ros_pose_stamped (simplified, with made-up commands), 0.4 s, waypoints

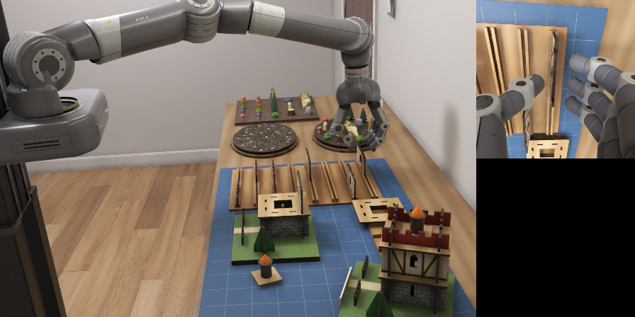R 811 151 102, 6 -1 -100, 99 -14 7, 27, tips 0 -26 176, 30 24 178, 0 24 179, -30 25 178. Base. Camera 357 -1173 624, 8 92 -37, 99 -12 -8
pose: {position: {x: 0.8114, y: 0.1511, z: 0.1019}, orientation: {x: 0.756, y: 0.654, z: 0.021, w: 0.025}}
gripper: {position: 0.0270}
thumb: {thumb_x: 0.0000, thumb_y: -0.0262, thumb_z: 0.1760}
index: {index_x: 0.0303, index_y: 0.0244, index_z: 0.1783}
middle: {middle_x: 0.0000, middle_y: 0.0241, middle_z: 0.1787}
ring: {ring_x: -0.0303, ring_y: 0.0246, ring_z: 0.1781}
base: {forward: 0.0000, left: 0.0000, turn_left: 0.000}

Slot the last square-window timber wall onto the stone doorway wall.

pose: {position: {x: 0.8118, y: 0.1504, z: 0.0825}, orientation: {x: 0.756, y: 0.654, z: 0.021, w: 0.026}}
gripper: {position: 0.0141}
thumb: {thumb_x: 0.0000, thumb_y: -0.0196, thumb_z: 0.1760}
index: {index_x: 0.0303, index_y: 0.0166, index_z: 0.1783}
middle: {middle_x: 0.0000, middle_y: 0.0155, middle_z: 0.1787}
ring: {ring_x: -0.0303, ring_y: 0.0178, ring_z: 0.1781}
